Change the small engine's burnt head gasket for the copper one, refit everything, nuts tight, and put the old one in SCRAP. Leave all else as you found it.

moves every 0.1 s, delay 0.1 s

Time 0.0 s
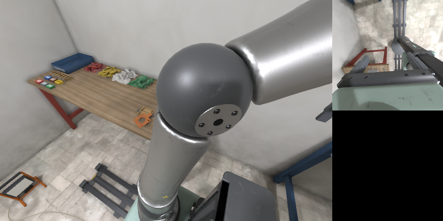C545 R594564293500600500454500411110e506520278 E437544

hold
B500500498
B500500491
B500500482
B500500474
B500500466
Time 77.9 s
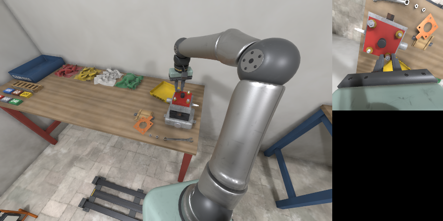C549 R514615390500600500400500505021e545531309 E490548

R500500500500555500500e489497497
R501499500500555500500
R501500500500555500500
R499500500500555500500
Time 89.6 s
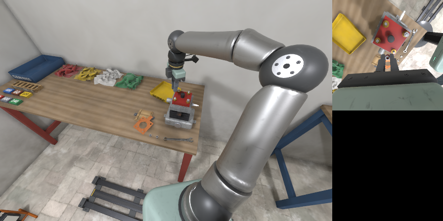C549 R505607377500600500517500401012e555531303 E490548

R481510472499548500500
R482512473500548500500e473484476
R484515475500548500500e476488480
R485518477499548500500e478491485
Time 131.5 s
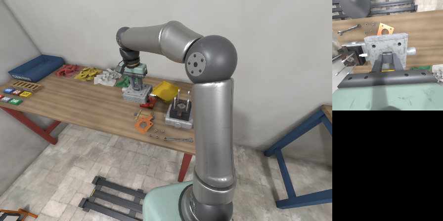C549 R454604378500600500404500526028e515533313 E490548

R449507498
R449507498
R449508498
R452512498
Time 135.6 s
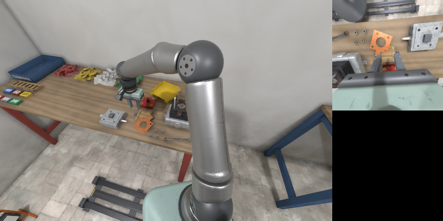C549 R456630371500600501403499526036e515535316 E490548

R558478492
R558478493
R559478493
R559478492
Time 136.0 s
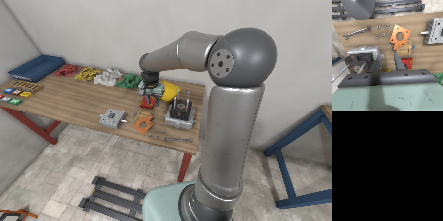C549 R483620368499600501403499526036e527525300 E490548

R559478492
R555482493
R547491494
R533503496
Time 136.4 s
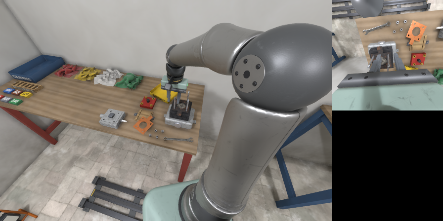C549 R508612364499600501403499526036e530520284 E490548

R516517498
R503527500
R500531501
R500531500e509505517
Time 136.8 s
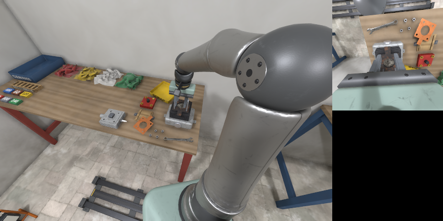C549 R514622364500600500403500526036e532520286 E490548

R500530500
R500527500500500500500
R499522500
R500515500
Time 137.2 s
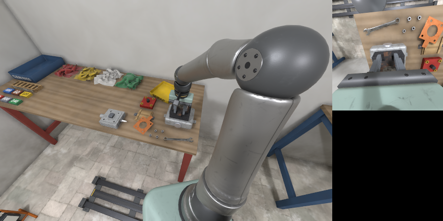C549 R514633364500600500403500526036e535522292 E490548

hold
R500501500
hold
hold
R500500500500500500464
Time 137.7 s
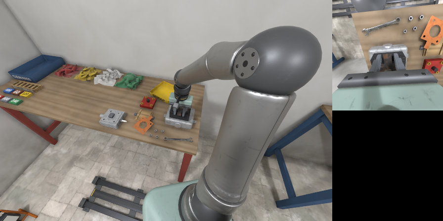C549 R514636364500600500403500526036e536523294 E490548

hold
hold
hold
R500498500
R500493500
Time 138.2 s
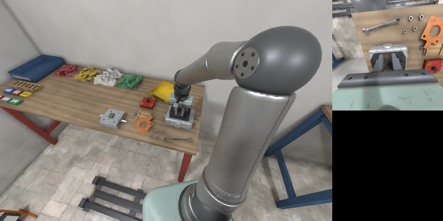C549 R514635364500600500403500526024e536523294 E490548

R500487500
R500481500
R500478500
R500478500
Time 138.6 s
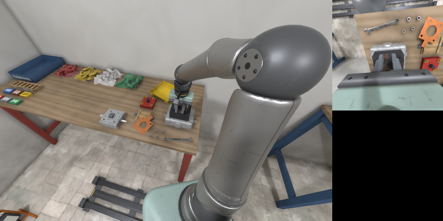C549 R514628364500600500403500526024e534521289 E490548

R500478500
R500478500
R500477500
R500478500
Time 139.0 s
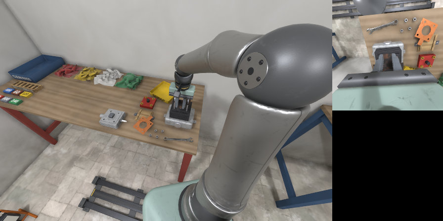C549 R514618363500600500403500526024e532520284 E490548

R500477500
R500476500
R499473504500501500500
R495471513500503500500
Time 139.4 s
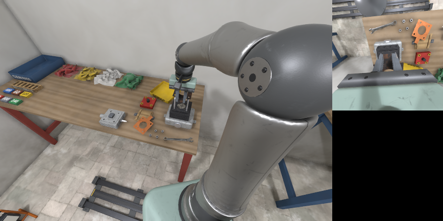C549 R514609364500600500403500526024e531519281 E490548

R490477526500505500500
R484496543500506500500
R480511555500506500500
R479517558501506500500e506527563
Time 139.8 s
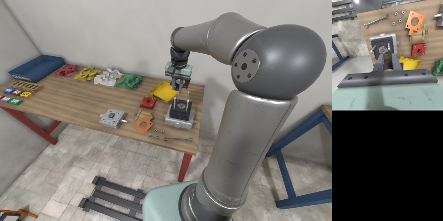C549 R507603381500600499406500535024e534525298 E490548

R478517557501507500500
R478516558501507500500
R478517559501506500500
R478517558501506500500
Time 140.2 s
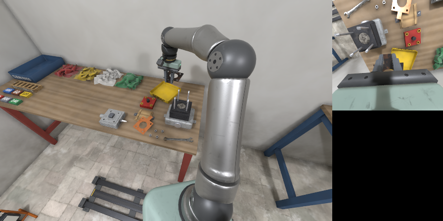C549 R499610404500600499410500543024e533536318 E490548

R479520556501507500500
R480526552502508500500
R483535545502507500500
R488547532501505500500
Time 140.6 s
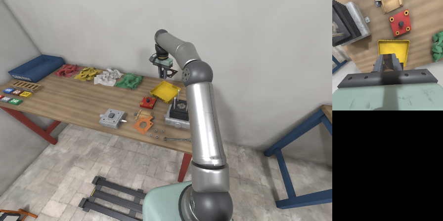C549 R490620428500600500415500553024e521559340 E490548

R493556520501504500500
R497558510501503500500
R499554503501502500500e506515507
R500545500501502500500
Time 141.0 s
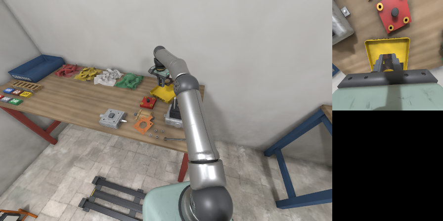C549 R487647435500600500419500558024e517579350 E490548

R501534500500502500500
R500524500
R500519500
R500516500
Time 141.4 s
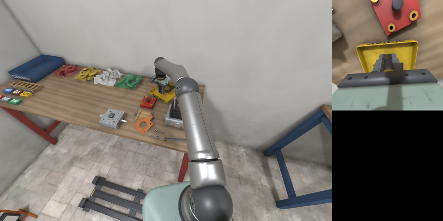C549 R487660435500600500420500559024e517583352 E490548

R500516500
R500514500
R500510500
R500504500
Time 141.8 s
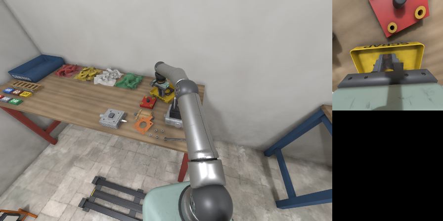C549 R487666435500600500420500559024e517586352 E490548

hold
hold
hold
R500500500501500500511
hold
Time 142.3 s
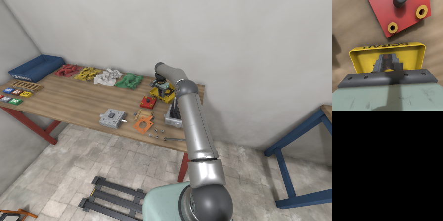C549 R487666435500600500420500559028e517586352 E490548

hold
hold
R500498500
R500492500
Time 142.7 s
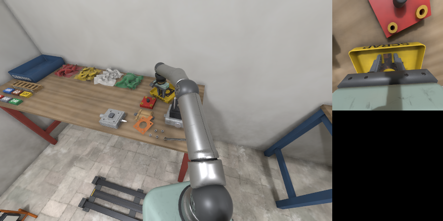C549 R487666435500600501420499559035e517585352 E490548

R500485500
R500477500
R500472500
R500470500
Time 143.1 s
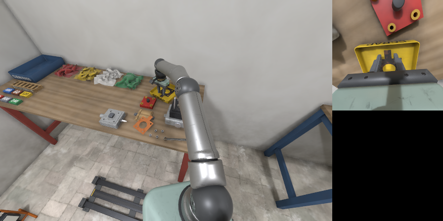C549 R487656435500600501420499559035e517581351 E490548

R498473495500500499500
R493481479501501498500
R489488462503501498500
R487494450504501497500e507445470
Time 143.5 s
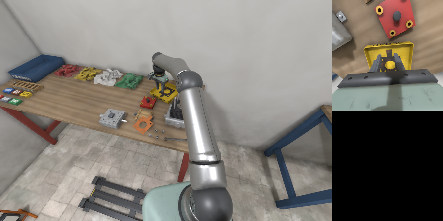C549 R485648429502600502420500560035e517573347 E490548

R484498444503501497500
R482499441503501497500
R483499441503502497500
R483499441503502497500
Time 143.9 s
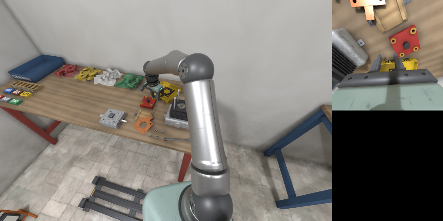C549 R478647404506599509421500562035e518550333 E490548

R484500445503501497500
R488504455503501497500
R491510468502501498500e493491487
R495513484
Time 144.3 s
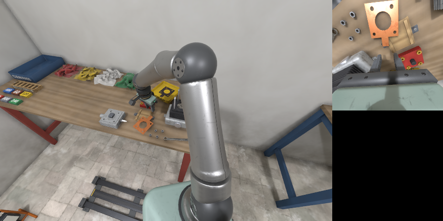C549 R472648382511598514423499563035e512537318 E490548

R499512496
R500507500
R500502500
hold
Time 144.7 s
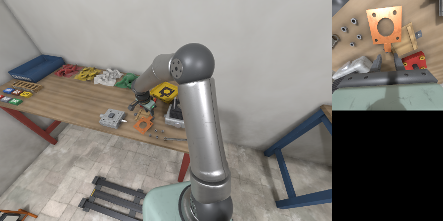C549 R471652380511598514423500563035e511538318 E490548

hold
R500505500
R500510500
R500515501
R500517501
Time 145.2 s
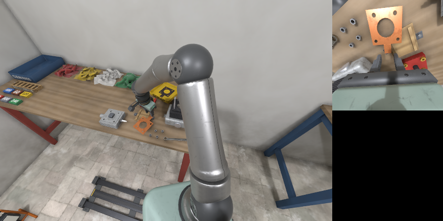C549 R471654380511598514423500563035e511539319 E490548

R500516500
R500514500
R499511500
R500508500
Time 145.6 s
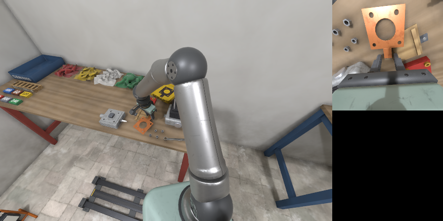C549 R471662380511598514423500563035e508542323 E490548

R500504500
hold
R500500500
hold
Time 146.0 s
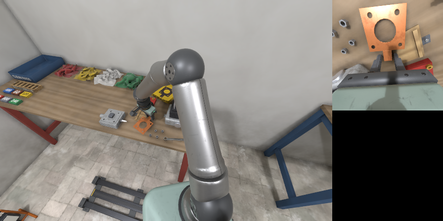C549 R471663380511598514423500563035e508543323 E490548

R500500500500500500466
hold
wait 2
R500499500
R500495500
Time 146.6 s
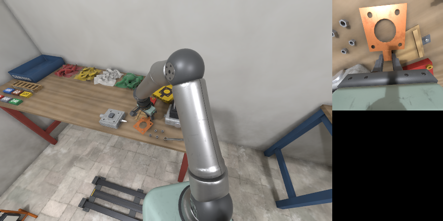C549 R471663380511598514423500563024e508543323 E490548

R500489500
R500484500499498500500
R500479500499496499500
R500473500498490499500
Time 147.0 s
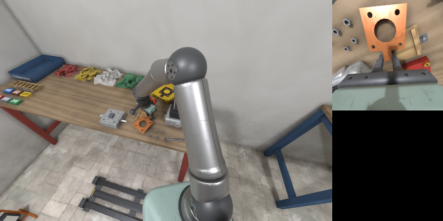C549 R471658380511598514421500562024e510540320 E490548

R499467499497482498500
R500458500496475498500
R500452500495471497500e520488488
R502450500495469497500e520488487
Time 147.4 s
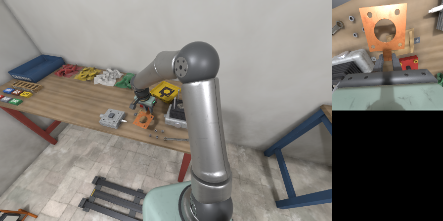C549 R471641380510599512406505534024e517534315 E490548

R504451499495468497500e518488485
R510455496495467498500
R515461495495467498500
R515472495496467497500
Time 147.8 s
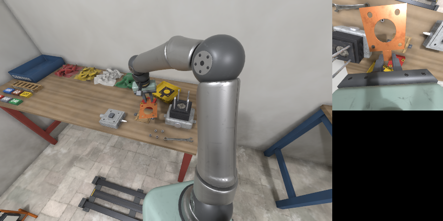C549 R473623379509599510401510491024e523530310 E490548

R513482495496467497500
R513488495496467498500
R513490495496467498500
R514491495496467498500
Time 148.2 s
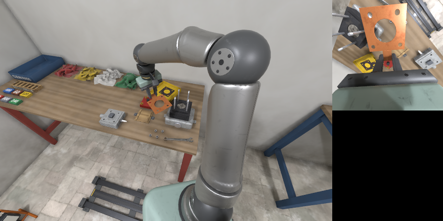C549 R479613377507599509419511443024e529527304 E490548

R515491494496467498500e514497494
R517492493496467499500
R518493494496467499500
R518494493496467499500
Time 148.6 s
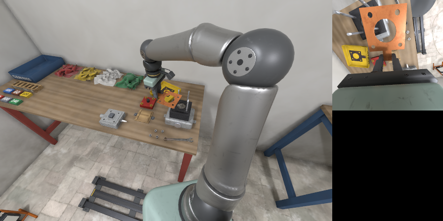C549 R486609374506600506458508410024e534526300 E490548

R519495493497467499500
R520495493497468499500
R520495492497468499500
R521495492497467499500
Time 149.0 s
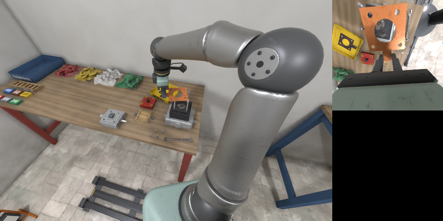C549 R495607371504600504507504400024e539524295 E490548

R521494492497466499500e513499488
R520495493497467500500e514499489
R520496493498467500500e513499489
R519495493498467500500e513499489
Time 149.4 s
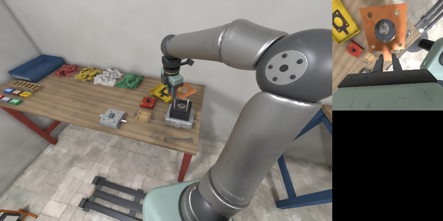C549 R504605368503600502555500417024e544523290 E490548

R519496493498468500500
R516501494498471500500
R512507496498475501500
R506514498499480501500
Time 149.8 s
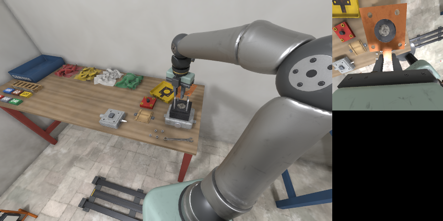C549 R512604365502600500588498452024e550523286 E490548

R502518499500486500500
R500515500500492500500
R500511500
R500505500
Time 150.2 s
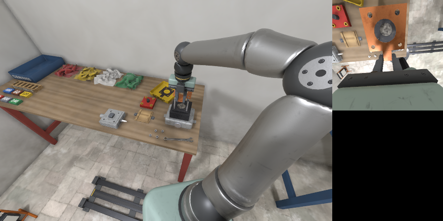C549 R514611364501600499597499474024e556526290 E490548

hold
hold
hold
R501501500
R501503499500499501500
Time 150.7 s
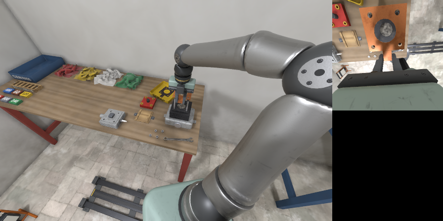C549 R514612364501600499597499474024e556526290 E490548

R501504499
R501504500
R500505500
R500505500
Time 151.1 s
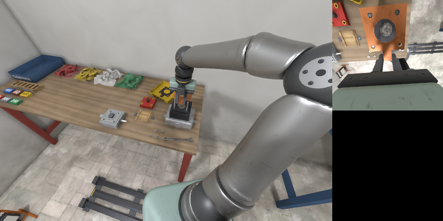C549 R514614364500600498597500475024e557526291 E490548

R500504500
R500504500
hold
hold
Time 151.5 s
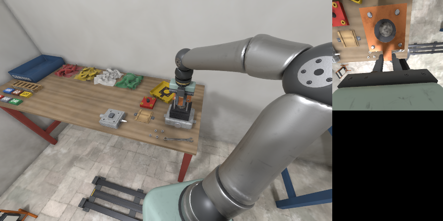C549 R514616364500600498597500475024e558527291 E490548

hold
R500505501
R500510501
R500514500
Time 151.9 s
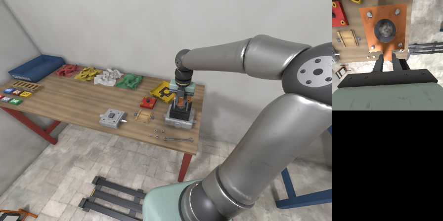C549 R514618364500600498597500475024e558527293 E490548

R500517499
R500519500
R500519500
R500519500
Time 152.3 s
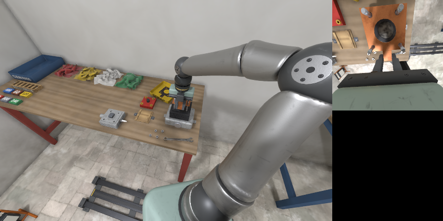C549 R514626364500600498597500475024e559529296 E490548

R500518500
R500516500
R500512500
R500508500
